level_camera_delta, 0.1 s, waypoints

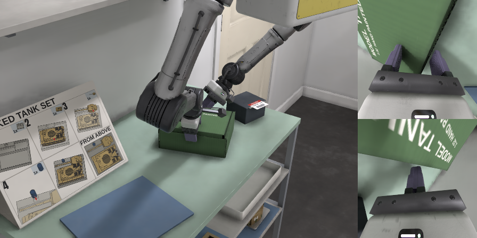R 110 766 1446, -63 74 -24, -66 -67 -35, 0. L 58 744 1240, 10 91 40, -22 41 -88, 66. Base. Camera 832, 0 49 87, 100 -1 0

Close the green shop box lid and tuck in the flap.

R501500500500500500501 L500514501500500500500 B500500500
